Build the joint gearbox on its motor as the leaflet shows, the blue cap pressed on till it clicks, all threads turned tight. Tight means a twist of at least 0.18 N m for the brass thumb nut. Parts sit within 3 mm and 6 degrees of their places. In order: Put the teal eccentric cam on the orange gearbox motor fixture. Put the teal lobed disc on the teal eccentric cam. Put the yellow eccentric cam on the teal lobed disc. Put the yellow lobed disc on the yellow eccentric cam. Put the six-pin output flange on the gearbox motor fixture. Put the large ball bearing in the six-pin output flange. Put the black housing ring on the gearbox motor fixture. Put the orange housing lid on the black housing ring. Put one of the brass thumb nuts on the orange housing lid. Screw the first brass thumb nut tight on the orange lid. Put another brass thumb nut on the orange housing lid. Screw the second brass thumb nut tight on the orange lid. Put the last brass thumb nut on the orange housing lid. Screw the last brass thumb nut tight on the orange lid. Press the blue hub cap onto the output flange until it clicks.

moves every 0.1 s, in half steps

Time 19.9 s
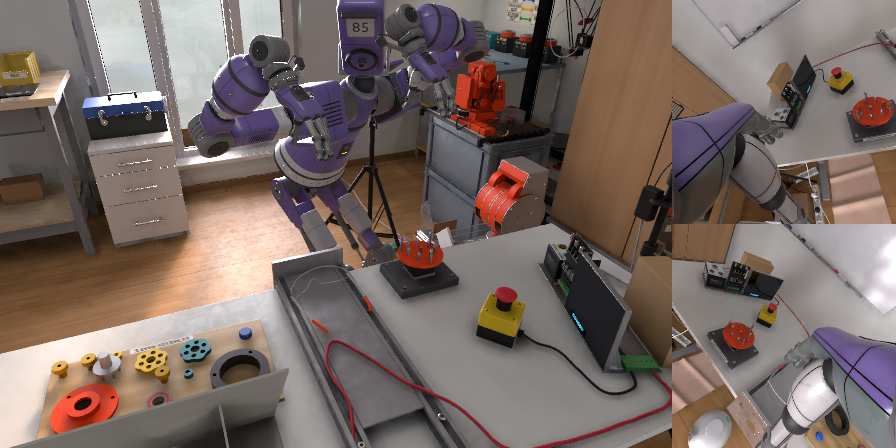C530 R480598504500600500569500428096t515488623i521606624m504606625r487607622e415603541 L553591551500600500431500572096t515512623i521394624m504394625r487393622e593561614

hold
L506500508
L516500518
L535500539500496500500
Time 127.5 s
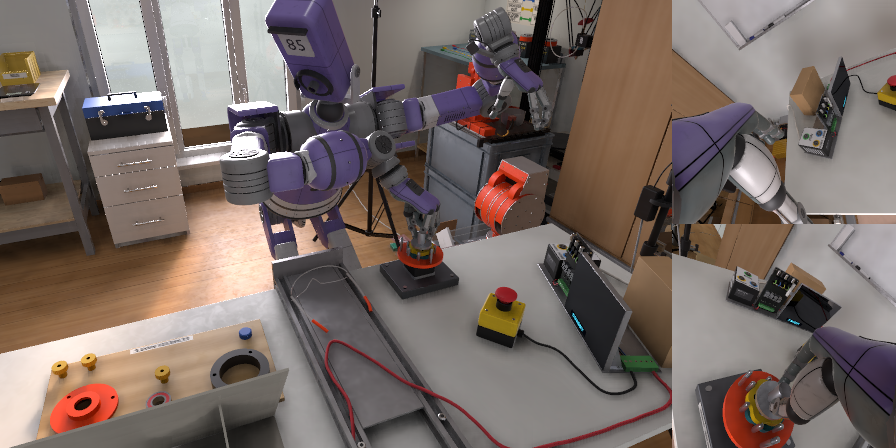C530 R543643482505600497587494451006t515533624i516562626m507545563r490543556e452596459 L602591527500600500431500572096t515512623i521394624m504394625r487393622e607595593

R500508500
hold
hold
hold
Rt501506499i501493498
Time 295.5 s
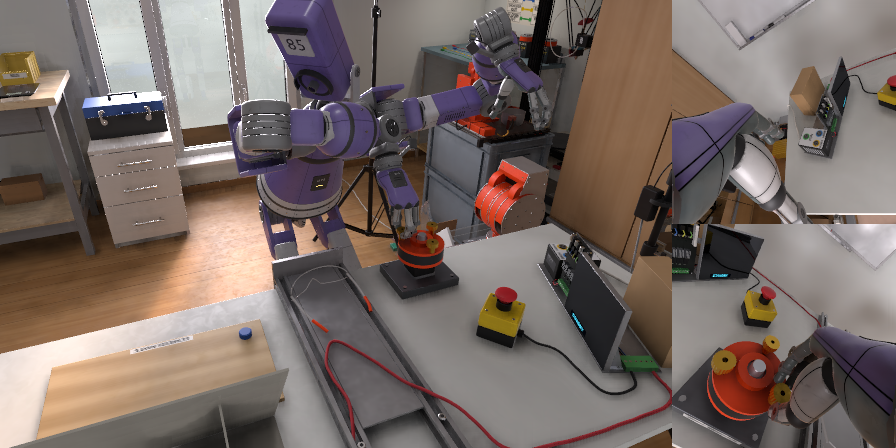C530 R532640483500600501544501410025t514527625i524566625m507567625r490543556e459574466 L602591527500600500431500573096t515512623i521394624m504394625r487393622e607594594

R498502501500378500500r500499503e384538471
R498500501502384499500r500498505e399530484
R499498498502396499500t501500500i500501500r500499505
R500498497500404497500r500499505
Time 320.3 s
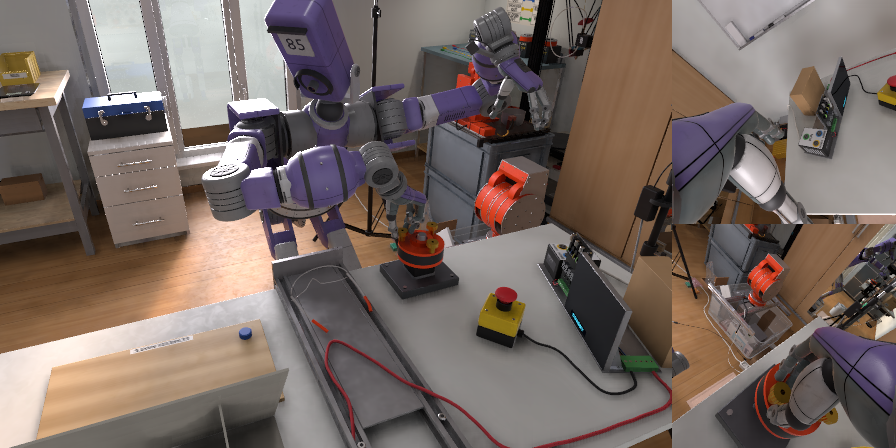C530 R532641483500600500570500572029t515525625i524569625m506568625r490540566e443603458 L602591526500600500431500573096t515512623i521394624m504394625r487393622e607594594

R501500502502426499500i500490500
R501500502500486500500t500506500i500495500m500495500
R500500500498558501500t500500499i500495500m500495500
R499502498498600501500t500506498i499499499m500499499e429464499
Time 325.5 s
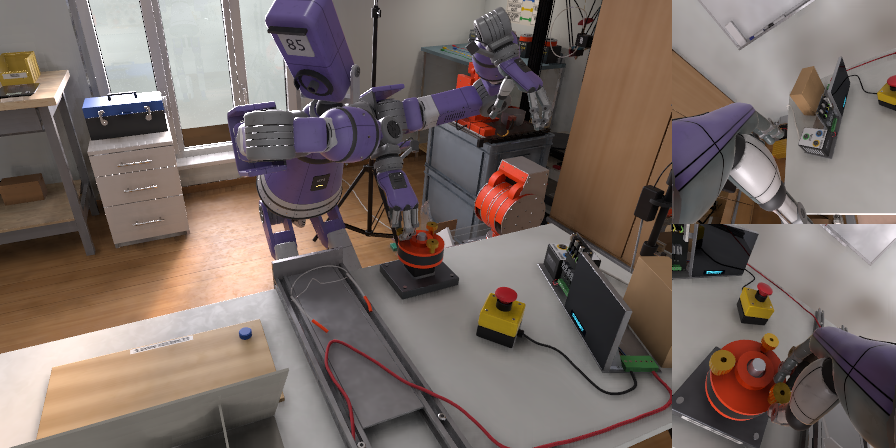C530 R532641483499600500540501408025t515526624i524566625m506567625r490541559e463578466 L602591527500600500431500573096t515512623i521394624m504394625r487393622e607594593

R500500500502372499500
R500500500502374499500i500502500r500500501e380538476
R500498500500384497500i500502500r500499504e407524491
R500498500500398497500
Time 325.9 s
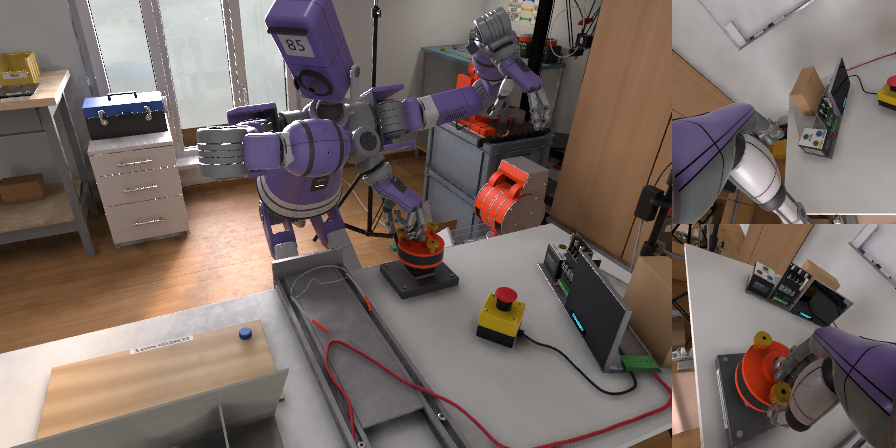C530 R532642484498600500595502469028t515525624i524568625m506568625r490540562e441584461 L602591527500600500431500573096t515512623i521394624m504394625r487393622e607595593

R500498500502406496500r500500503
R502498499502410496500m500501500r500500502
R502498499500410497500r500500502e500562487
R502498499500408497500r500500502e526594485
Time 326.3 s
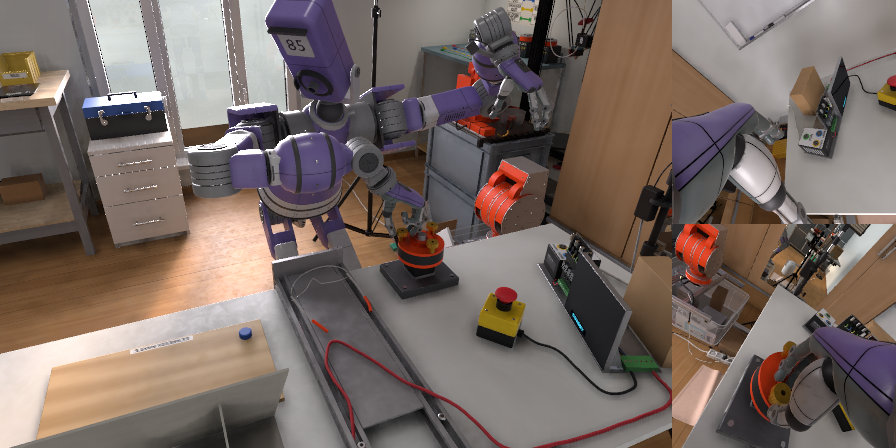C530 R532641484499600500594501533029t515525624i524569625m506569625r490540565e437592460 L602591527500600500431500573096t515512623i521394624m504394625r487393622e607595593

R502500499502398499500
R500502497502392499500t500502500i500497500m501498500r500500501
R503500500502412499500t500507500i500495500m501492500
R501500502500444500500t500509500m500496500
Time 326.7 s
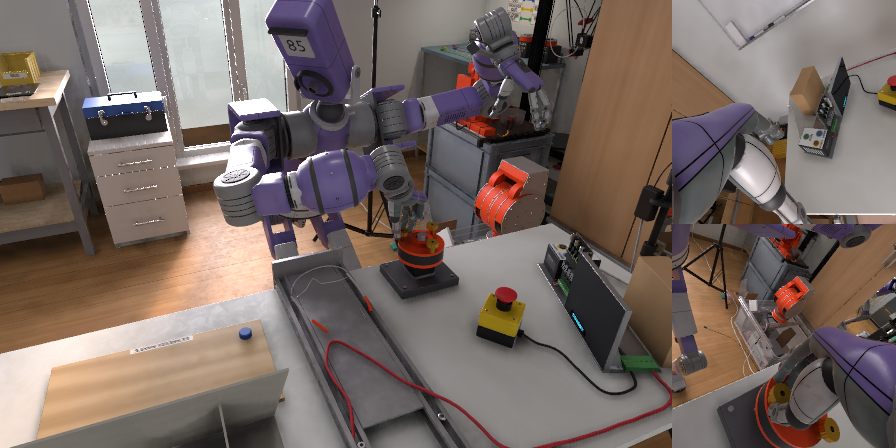C530 R532641483500600501555499584022t515528624i524565625m507565625r490540566e448606458 L602591527500600500431500572096t515512623i521394624m504394625r487393622e607595593

R500500500498472501500t500499500i500495500m500495500
Ri500495500m499500500
Rt500504499i499499499m500497499
R500500500t500511498i499498499m500496499r500501498
Ri499497499m500496499r500500497
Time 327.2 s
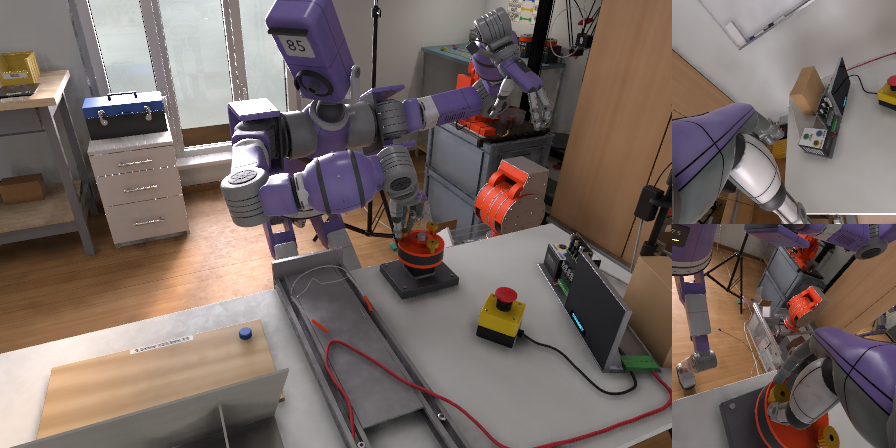C530 R532641484500600501548500588020t515528624i524563625m506563625r490540565e452606458 L602591527500600500431500573096t515512623i521394624m504394625r487393622e607595593

Ri499496499m500496498
R500500500499510498500t501511497i499494498m500494497r500500497
R500500500499548498500t501516495i499492497m500492496r500500497
R500500500500584500500t501518495e438478498
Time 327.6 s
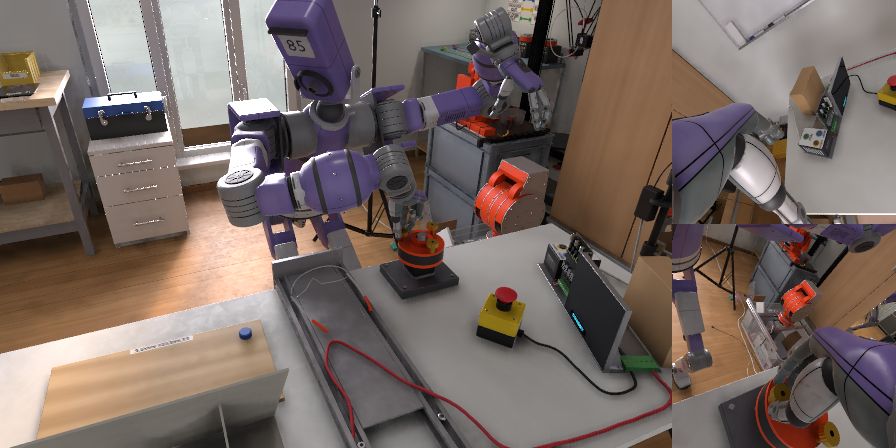C530 R532641483500600500560500580019t515529624i524562625m506563625r490540561e448606458 L602591527500600500431500573096t515512623i521394624m504394625r487393622e607595593

R500500500500600500500r500500497
R500500500500602500500t502521493i498491497m499490496
R500500500502600499500t503522493m499489496r500501497
R500500500502598499500i498490497
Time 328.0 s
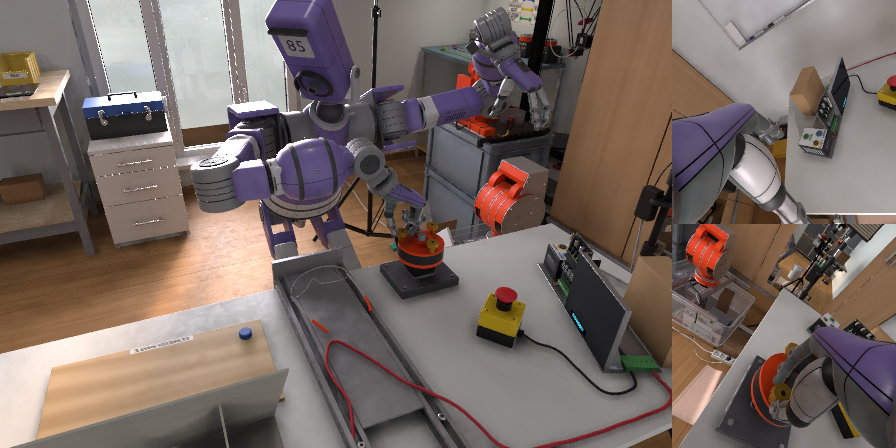C530 R532641484499600500598501522018t515530624i524562625m506563625r490541558e437598459 L602591527500600500431500573096t515512623i521394624m504394625r487393622e607595593

R500500500502596499500
R502500499500592500500r500501499
R502500499500586500500e546466505
R500500500500576500500
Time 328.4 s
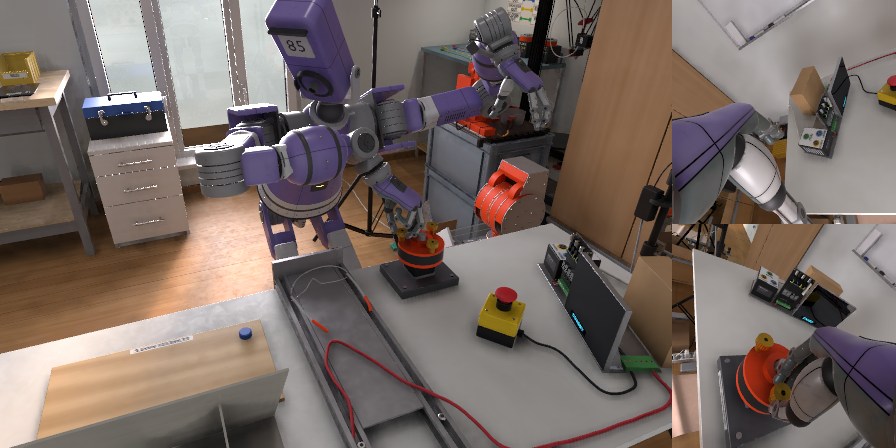C530 R532641484500600500591500458018t515530624i524562625m506563625r490542557e442591460 L602591527500600500431500573096t515512623i521394624m504394625r487393622e607595593

R500500500500572500500r499501499
R500500500500570500500
R499500498500568500500e567476514
R499500498500564500500
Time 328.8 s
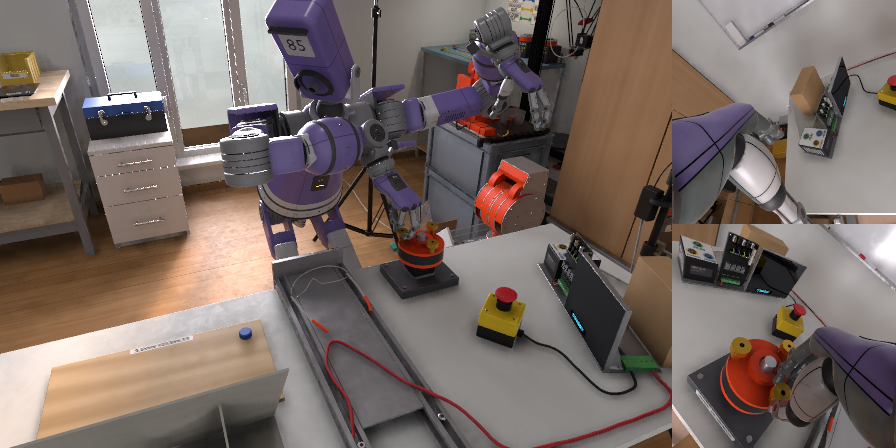C530 R532641484500600501560500420018t515530624i524562625m506563625r489543556e454587461 L602591527500600500431500572096t515512623i521394624m504394625r487393622e607595593

R499500498500564500500
R500500500500564500500e566490520
R500500500500562503500e560472525
R499500498500560503500e553454532
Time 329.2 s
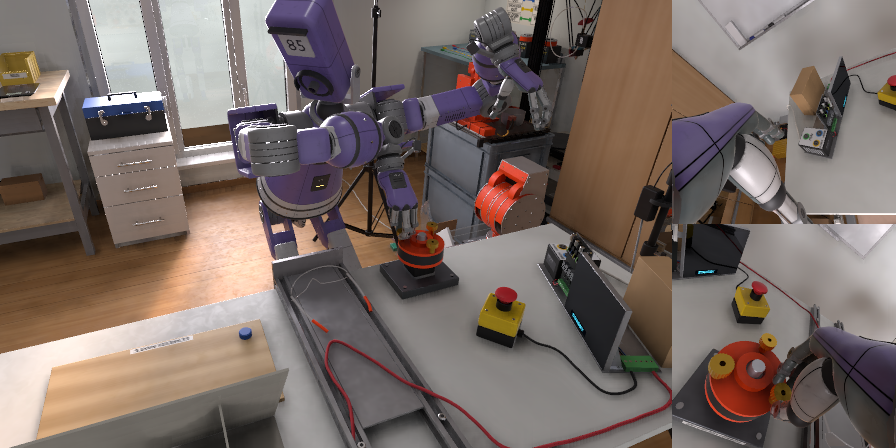C530 R532641484500600501519501402017t513530624i524562625m506563625r489543556e466583465 L602591527500600500431500572096t515512623i521394624m504394625r487393622e607595593

R499500498500560500500e547454535
R497500500500558500500t507522492m500488495
R497500500500538500500
hold
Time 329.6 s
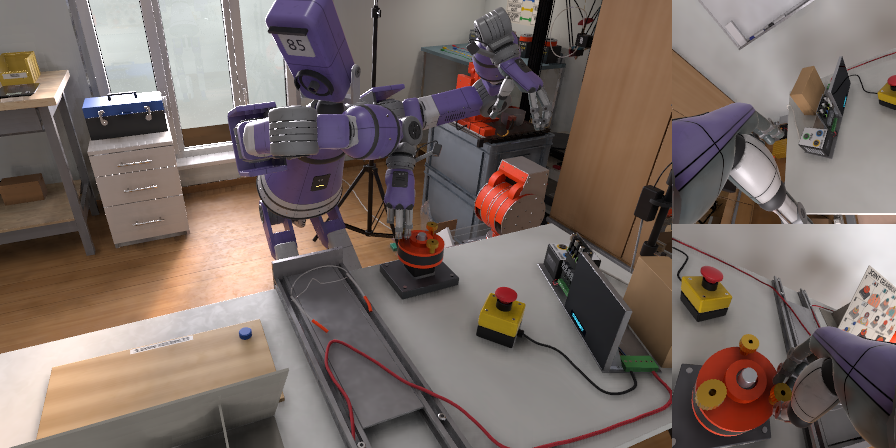C530 R532641483500600500482500402017t511530624i525562625m507564625r489543556e474578470 L602591527500600500431500572096t515512623i521394624m504394625r487393622e607595593

R499500498500492500500
Rt510522492
hold
R500500500
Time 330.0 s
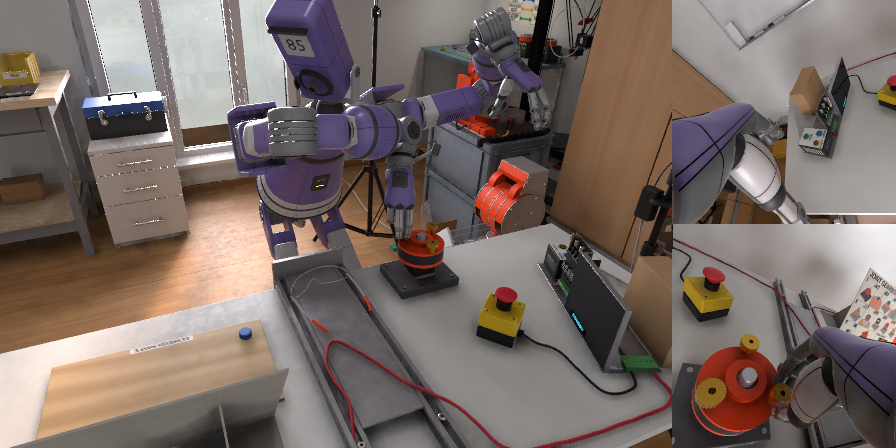C530 R532641483500600500485500401018t512530624i525561625m507563625r489543556e474578470 L602591527500600500431500573096t515512623i521394624m504394625r487393622e607595593

hold
hold
R499500498502502499500t507526490i497489496m499486494
R499502498503504500500t507529488i497488495m499485493
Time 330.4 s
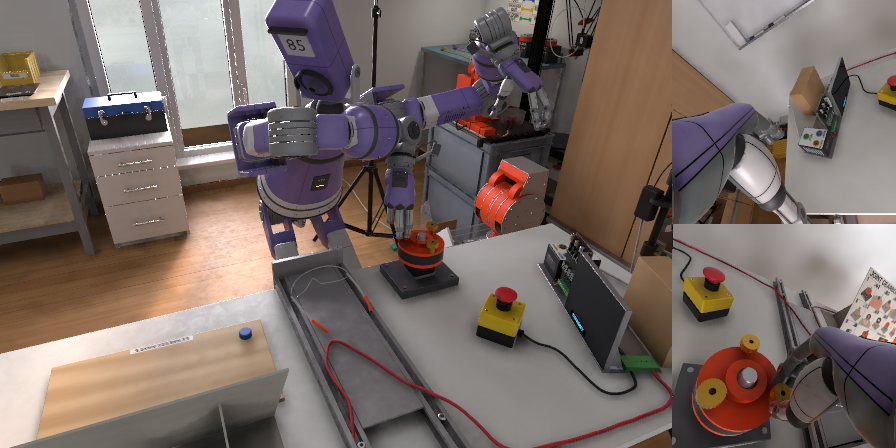C530 R532641483501600500485500401017t515530624i524561625m507563625r489543556e474578470 L602591527500600500431500573096t515512623i521394624m504394625r487393622e607595593

R499502498501512502500t507530488i497487495e507486509
R499502498500518500500m499484493e511474517
R497500500500520500500
R497500500500520500500
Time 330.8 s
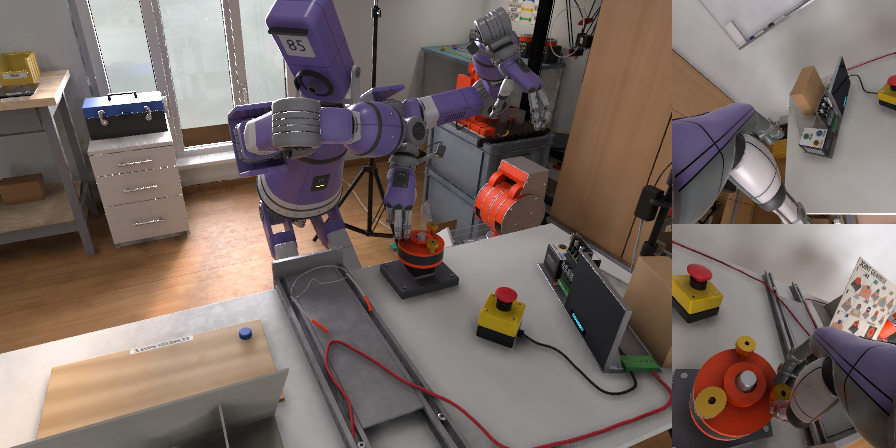C530 R532641483500600500474500403017t514530624i524561624m507563625r489543556e475575472 L602591527500600500431500572096t515512623i521394624m504394625r487393622e607595593

hold
Rt509531487i498488496
R497502500501502502500
hold
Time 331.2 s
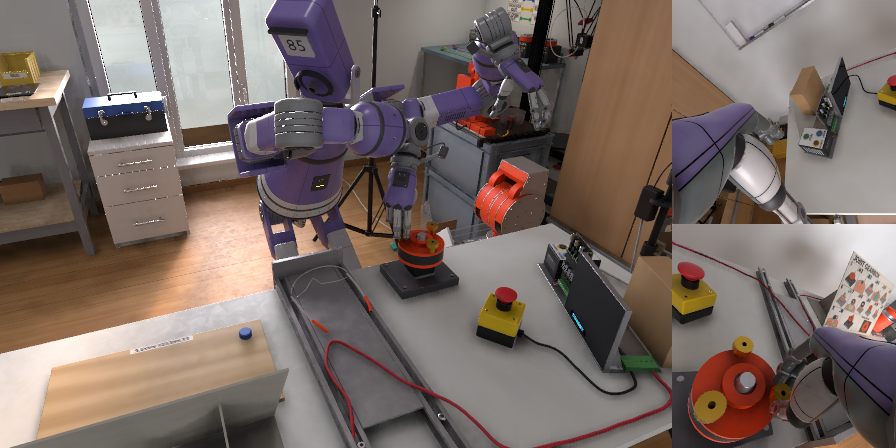C530 R532641483500600500470500405017t514530624i525560625m507563625r489543556e476575472 L602591527500600500431500573096t515512623i521394624m504394625r487393622e607595593

hold
R499502498500510500500
R499502498500516500500
R497502500500514500500
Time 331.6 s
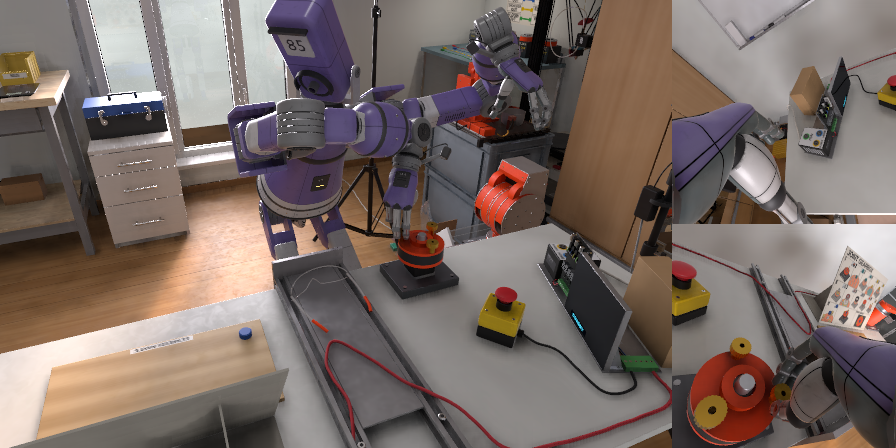C530 R532641483500600500464500407017t514530624i525560625m507563625r489543556e478575473 L602591527500600500431500573096t515512623i521394624m504394625r487393622e607595593

hold
Rt510531487i497489496m498483492
hold
R500500500500500500500
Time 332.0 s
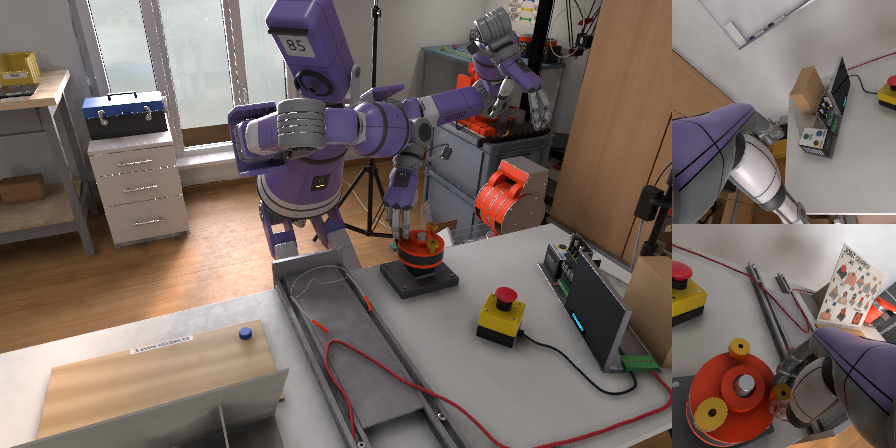C530 R532641483500600500463500407017t515530624i525560625m507563625r489543556e478575473 L602591527500600500431500573096t515512623i521394624m504394625r487393622e607595593

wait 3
R500500500500500500500
hold
Rt511531487
hold
Rt510529488i497490496m498484492
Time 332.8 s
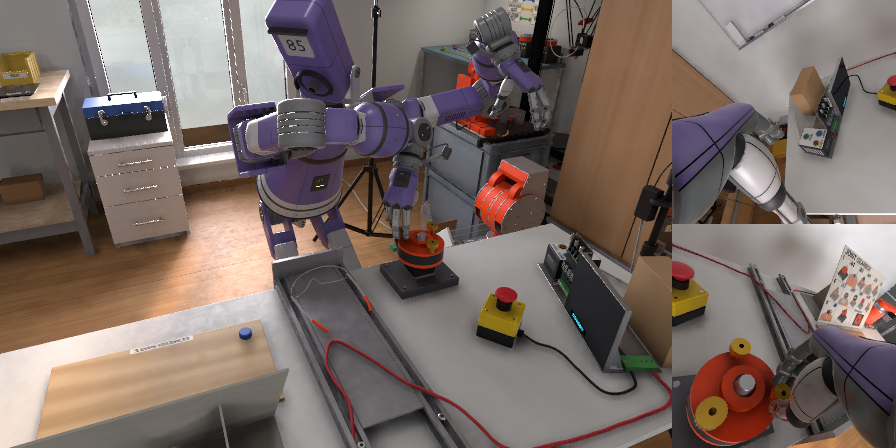C530 R532641483500600500464500407017t515530624i525560625m507563625r489543556e478575473 L602591527500600500431500573096t515512623i521394624m504394625r487393622e607595593

Rt505515496i498495499m499492497
Rt499500500i501500500m501500500
Rt500499500i500501500m501501500
Rt500499500i500501500m501502500
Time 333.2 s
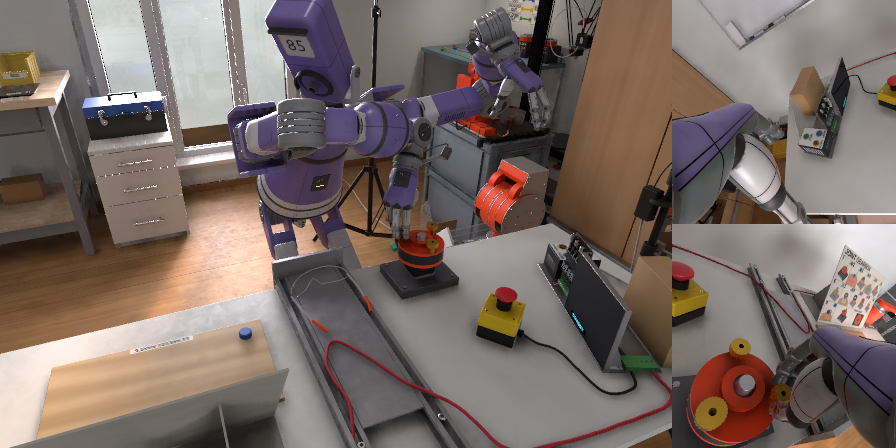C530 R532641483500600500463500407021t514528624i525562625m507565625r489543556e478575473 L602591527500600500431500573096t515512623i521394624m504394625r487393622e607595593

Rt501499500i500502500m500502500
Rt501497500i500503500m500503500
Rt501494500i500507500m500505500r500498504
Rt500496500i499506500m500503500r501497506
Rr501498508
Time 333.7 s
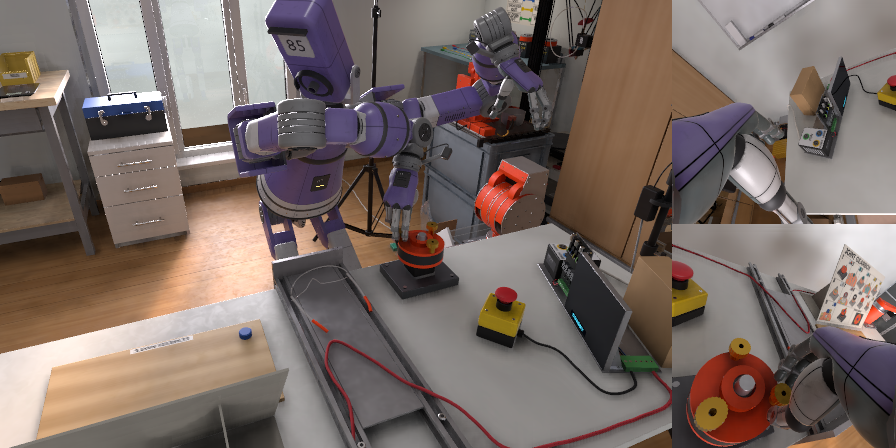C530 R532641483500600500463500407032t515523624i525569625m507570625r490540560e478575473 L602591527500600500431500573096t515512623i521394624m504394625r487393622e607595593

hold
R500490500i499501500r500500504
R497476500500502500500
R479462489t500499500i499502500m500501500
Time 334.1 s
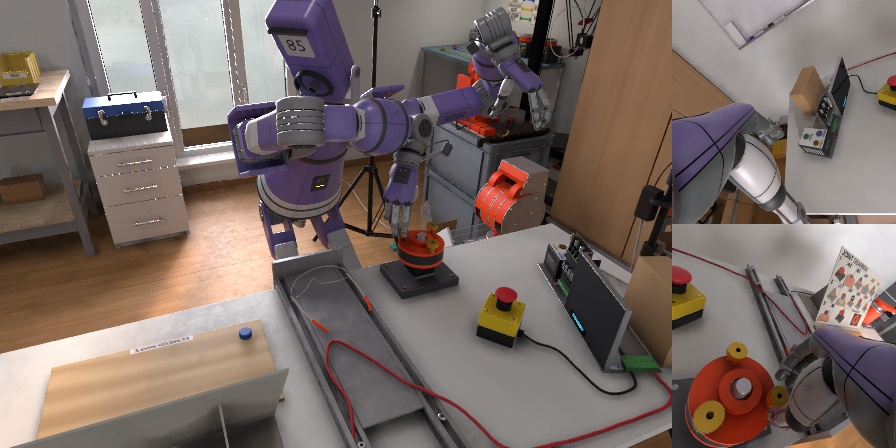C530 R532638483500600500462500407032t515523624i524570625m507570625r490540565e477574473 L602591527500600500431500573096t515512623i521394624m504394625r487393622e607595593

R451454472502498499500r500500501
R422460454502490499500
R402478442501484502500
R393494436500480503500e358502471
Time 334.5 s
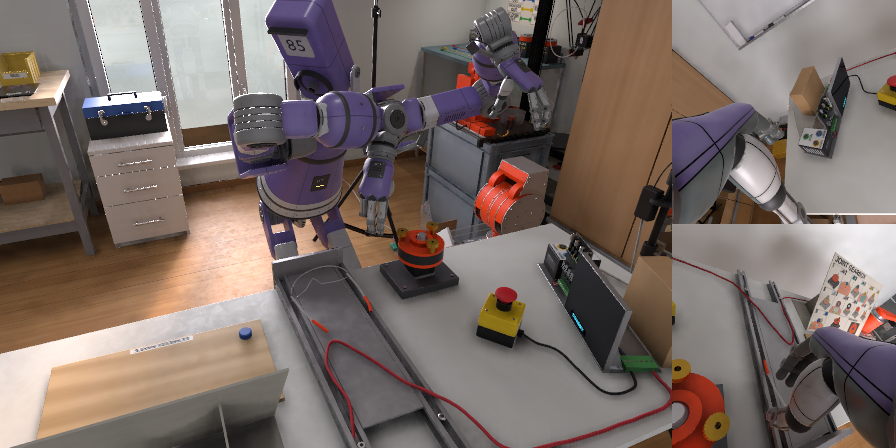C530 R515632473500600501470501405034t515522624i523572625m507571625r490540566e459571468 L602591527500600500431500573096t515512623i521394624m504394625r487393622e607595593

R390500436498476501500e347510482
R387500436500472500500e334524494
R390500436500470500500e332536511
R387502433500470500500e328548529
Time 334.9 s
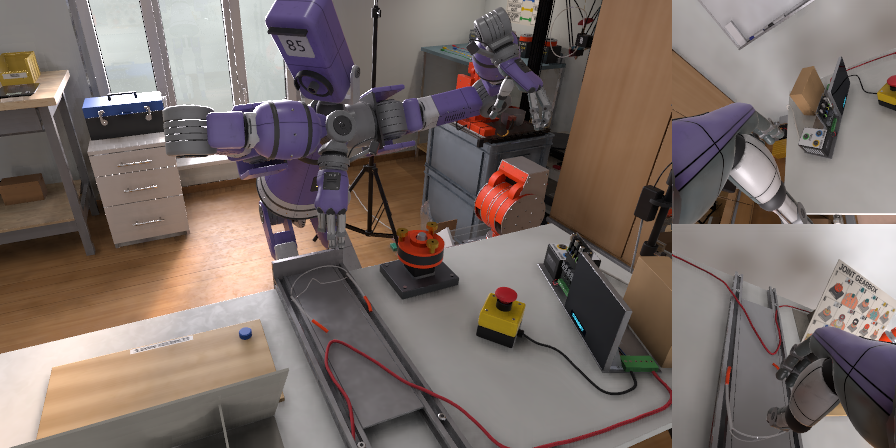C530 R492632460501600501490501400034t515522624i523572625m507571625r490540566e426576466 L602591527500600500431500573096t515512623i521394624m504394625r487393622e607595593

R387500436500468500500e335568544
R388500437498470501500e350578558
R386502434498470501500
R386506434500472500500
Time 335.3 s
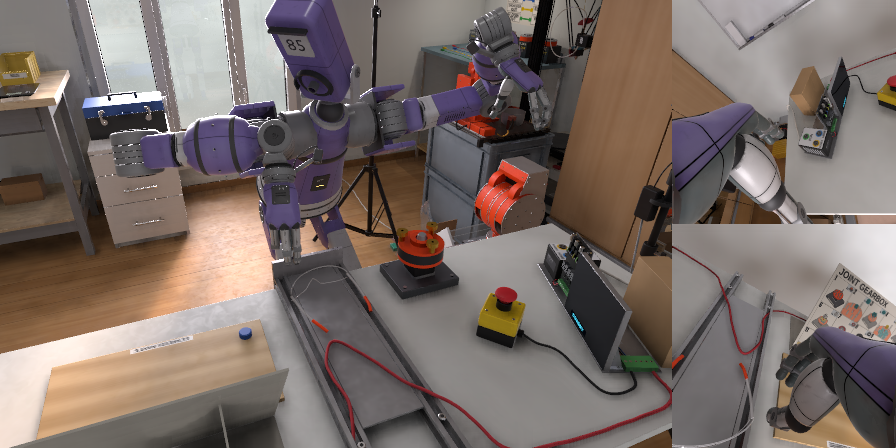C530 R469632447501600501512501401034t515522624i523572625m507571625r490540566e393590478 L602591527500600500431500573096t515512623i521394624m504394625r487393622e607595593

R390512436500476500500
R400538443498480501500
R422572454498486501500
R446596469498490501500
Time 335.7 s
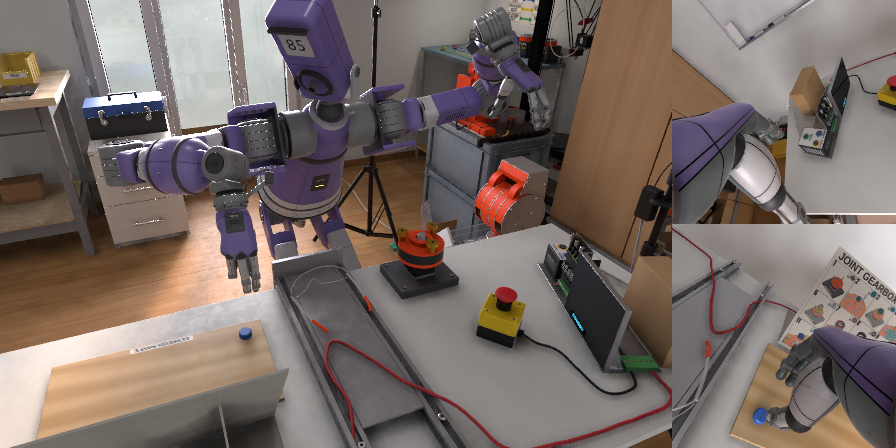C530 R450642436500600501524501403034t515522624i523572625m507571625r490540566e378602494 L602591527500600500431500573096t515512623i521394624m504394625r487393622e607595593

R467604480
R485592491500500500500
R493578498
R497558500
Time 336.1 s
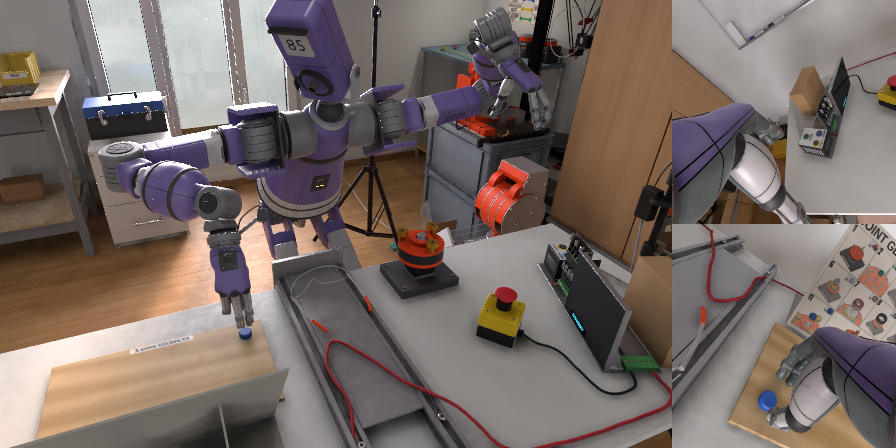C530 R447660434500600501525501403034t515522624i523572625m507571625r490540566e376606497 L602591527500600500431500572096t515512623i521394624m504394625r487393622e607595593

R500538500
R500520500
hold
R500500500
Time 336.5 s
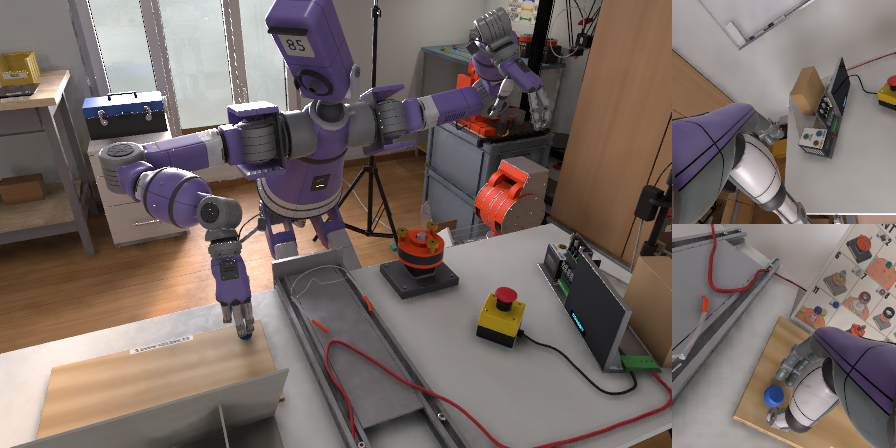C530 R446664434500600501525501403034t515522624i523572625m507571625r490540566e376607497 L602591527500600500431500573096t515512623i521394624m504394625r487393622e607595593

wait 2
R502502496
R503506490
R501512489
R501514494
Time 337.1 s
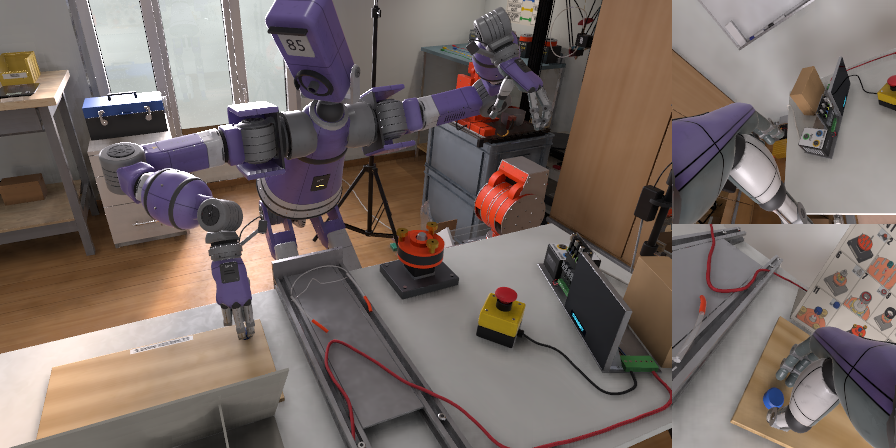C530 R447665432500600501525501403034t515522624i523572625m507571625r490540566e377606496 L602591527500600500431500573096t515512623i521394624m504394625r487393622e607595593

R500516500
R500514500
R500512500
hold
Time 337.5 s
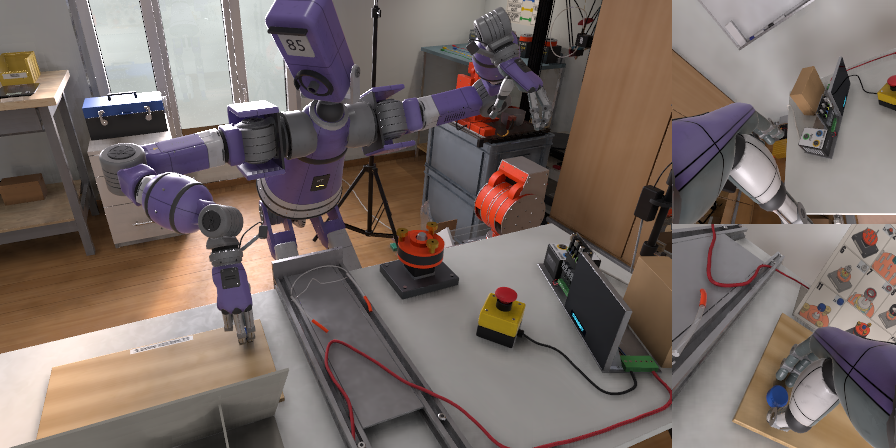C530 R447668432500600501525501403034t515522624i523572625m507571625r490540566e377607495 L602591527500600500431500573096t515512623i521394624m504394625r487393622e607595593

R500504500
Rt500501500m500499500
Rt500505500i500496500m500495500
hold
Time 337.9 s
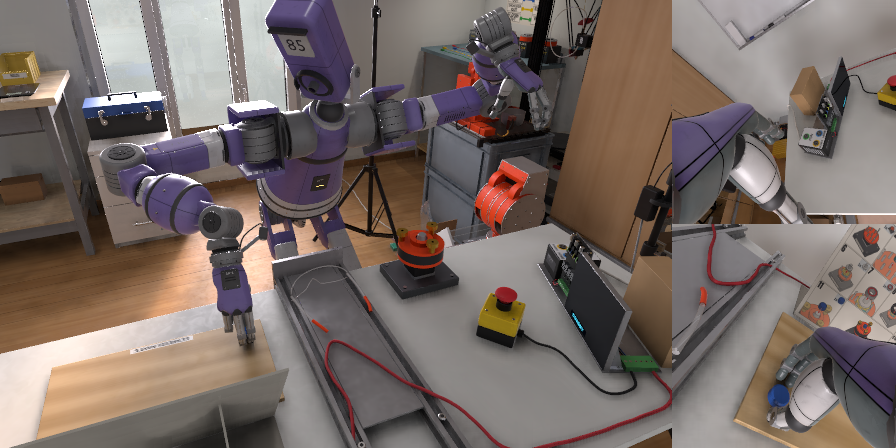C530 R447669432500600501525501403032t515523624i523571625m507570625r490540566e377607495 L602591527500600500431500573096t515512623i521394624m504394625r487393622e607595593

Rt500505500i500496500m500495500
Rt500504500i500496500m500494500
Rt500504500i500496500
Rt500499500i500496500m500499500
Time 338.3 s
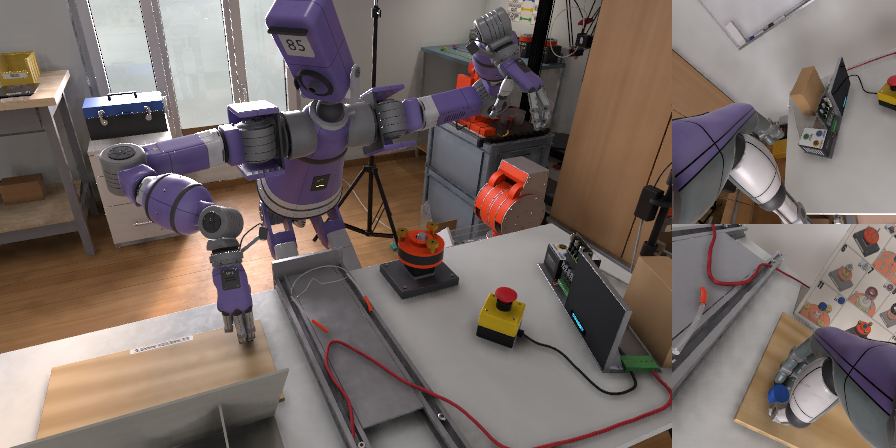C530 R447669432500600501525501403022t515528625i523565625m507564626r490540566e377607495 L602591527500600500431500573096t515512623i521394624m504394625r487393622e607595593

Rt500499500i500496500
Ri500496500
Rt500502499i500501500m499498499
Rt501508499i500500499m499496499r500500499
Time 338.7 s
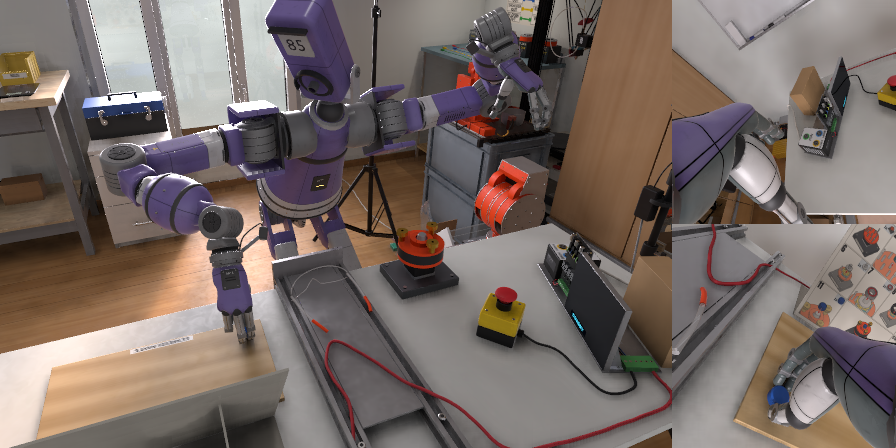C530 R447669432500600501525501403022t515526625i524563625m507564626r490540566e377607495 L602591527500600500431500573096t515512623i521394624m504394625r487393622e607595593

Rt501511498i500498499m500495498r500500497
Rt500508498
Rt500507498i499496499r500500497
Rt500507498r500500497
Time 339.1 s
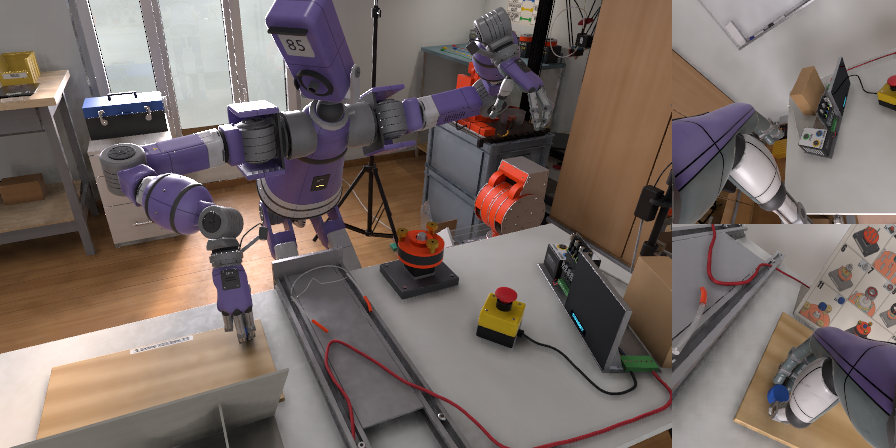C530 R447669432500600501525501403020t515528624i524563625m507563625r490540563e377607495 L602591527500600500431500573096t515512623i521394624m504394625r487393622e607595593

Rt500508498
Rr500500497
Rt500509498m499495498r500501497
R500488500i500496499
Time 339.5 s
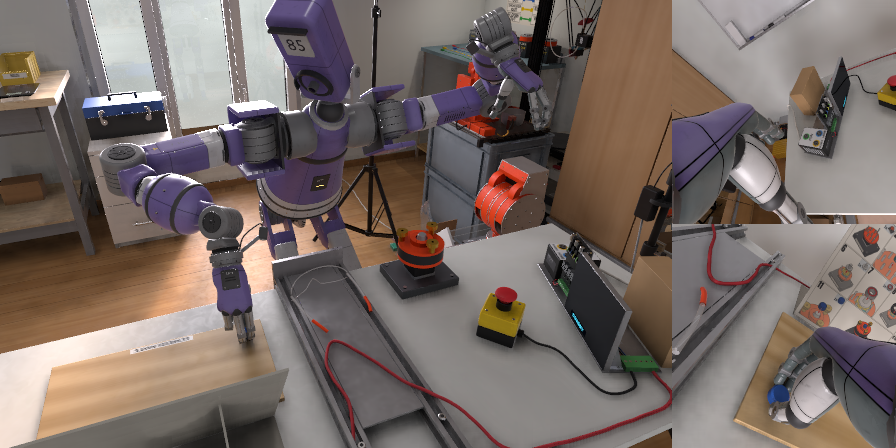C530 R447669432500600501525501403020t515528624i523563625m507563625r490540559e377607495 L602591527500600500431500573096t515512623i521394624m504394625r487393622e607595593

R500472500r500501498
R501440502r500501498
R505404504t501510498
R516382508i499496499r500501499
